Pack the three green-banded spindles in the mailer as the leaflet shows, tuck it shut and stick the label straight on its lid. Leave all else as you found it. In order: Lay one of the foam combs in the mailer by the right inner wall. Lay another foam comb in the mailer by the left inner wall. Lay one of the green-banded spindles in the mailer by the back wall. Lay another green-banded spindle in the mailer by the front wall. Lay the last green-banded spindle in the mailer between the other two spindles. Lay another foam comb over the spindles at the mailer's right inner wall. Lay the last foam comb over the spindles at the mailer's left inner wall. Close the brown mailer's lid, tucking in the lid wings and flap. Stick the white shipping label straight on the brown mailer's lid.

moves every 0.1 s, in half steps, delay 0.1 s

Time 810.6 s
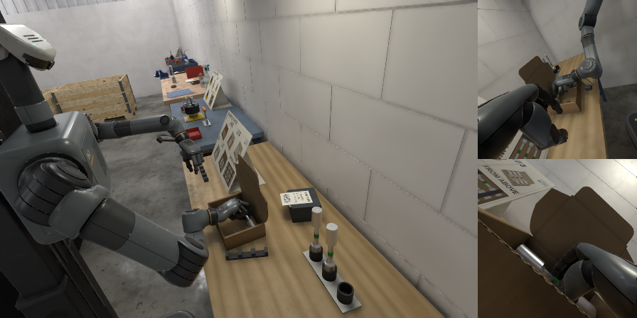C528 R487671450563575522567434534008t517533623i524558624m506557624r486543556e454615350 L434639494504598479425517564016t516476623i526430625m506456575r487460566e328589511

R499488503
R498494501
R497500499
R497504499
R497504499
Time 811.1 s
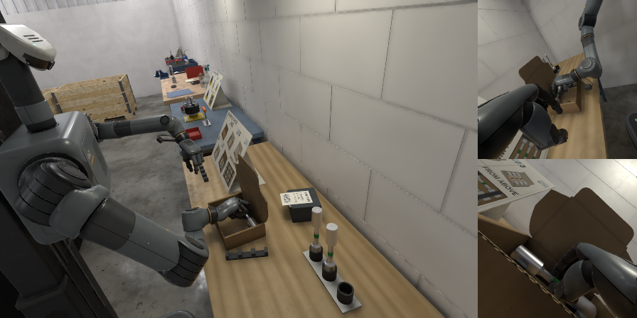C528 R487670451563575522567434534008t517533624i524558624m506557624r486543556e454615350 L434639494504598479425517564016t516476623i526430625m506456575r487460566e328589511

hold
hold
hold
R500502500t501515495i500493498m500494497
Rt500499500i500499500m500499500
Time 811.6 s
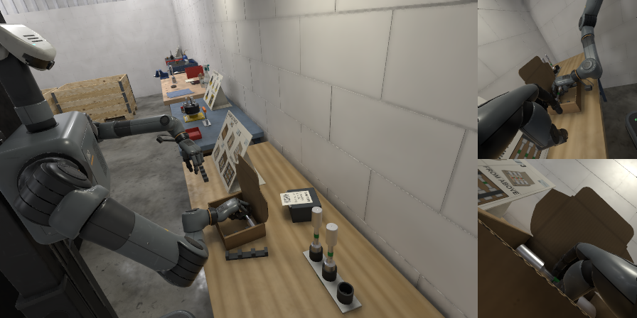C528 R487671451563575522567434534008t517533623i524558624m506557624r486543556e454615351 L434639494504598479425517564016t516476623i526430625m506456575r487460566e328589511

Ri500501500m500501500
Rt500498500i500501500m500501500
Rt500499500i500502500m500502500
Rt500498500i500502500m500502500
Rt500497499i500503499m500503499
Rt500498500
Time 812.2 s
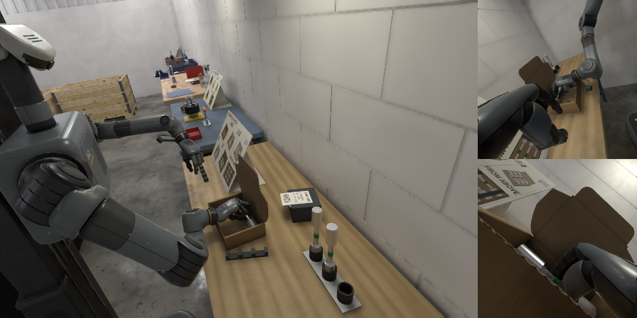C528 R487671451563575522567434534014t517530624i525561625m506560625r486543556e453615351 L434639494504598479425517564016t516476623i526430625m506456575r487460566e328589511

Ri500501500m500502500r500499502
Rt500501501m500502501r500499505
Rt500501500i500500501r500499505
Rt500501500r500499505
Rr500499505
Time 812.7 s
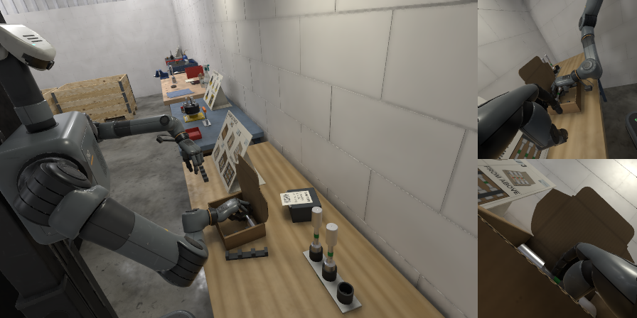C528 R487671451563575522567434534018t517529624i525563624m506563625r487542560e453615351 L434639494504598479425517564016t516476623i526430625m506456575r487460566e328589511

Rr500499504
hold
hold
R487470494
R474438491e513486477
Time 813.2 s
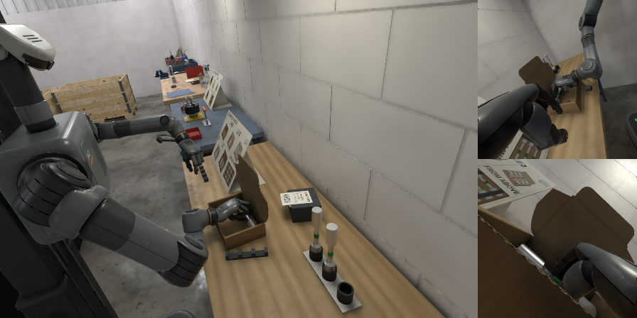C528 R487671451563575522567434534017t517529624i525563625m506563625r487541566e453615351 L434639494504598479425517564016t516476623i526430625m506456575r487460566e328589511

R476410485498502504500r500500501e520480472
R486398478493506507500e522478471
R492424460485514520500i500501500e513484469
R496458440479522533500e502492467 L500500500
R499476431479522541500e497494463
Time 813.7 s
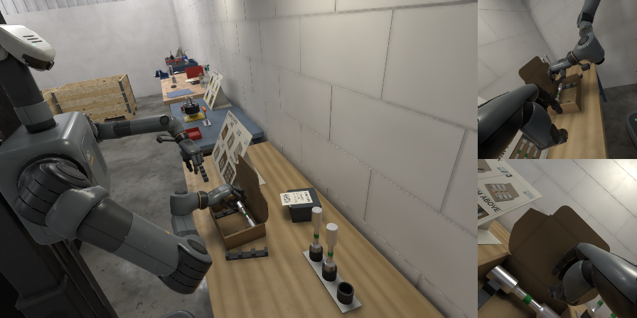C528 R482650444558581514574442534018t517529624i525563625m506563625r487541566e458610343 L434639494504598479425517564016t516476623i526430625m506456575r487460566e328589511

R503482428481520544500e498492461
R506486426485518549500e498488453
R510488426490514550500
R515490425497510550500
R520490426503508551500
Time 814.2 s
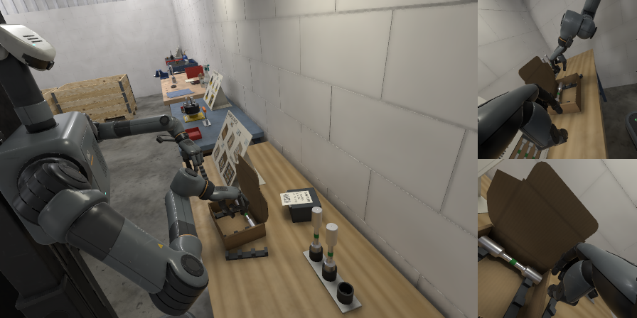C528 R482646424519598493595484526018t517529624i525564625m506564625r487541566e457607329 L434639494504598479425517564016t516476623i526430625m506456575r487460566e328589511

R525492426510508551500
R528494426516506549500
R530498427523504545500e469456417
R531500428529504540500
R536500428536506536500
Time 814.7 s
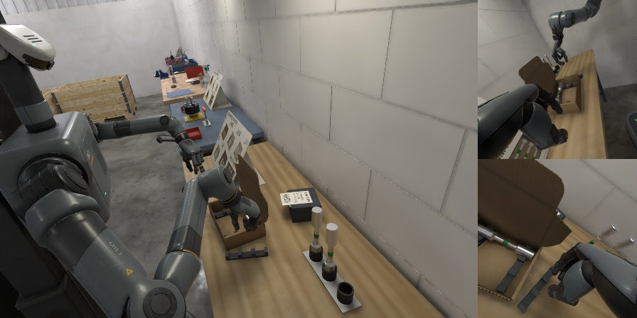C528 R488644404472596505594527522018t517529624i525564625m506564625r487541566e451598308 L434639494504598479425517564016t516476623i526430625m506456575r487460566e328589511

R540502430541508533500
R544506432544508526500
R546508436547510519500
R548508439548514514500
R549510441547518509500
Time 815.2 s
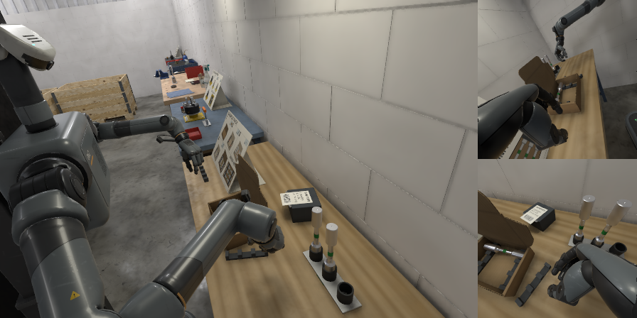C528 R498644386448575542585542531018t517529624i525564625m506564625r487541566e439590292 L434639494504598479425517564016t516476623i526430625m506456575r487460566e328589511

R550512442548520504500
R553514446548522499500
R553514450544526494500
R554516452542528491500
R555516453540530488500
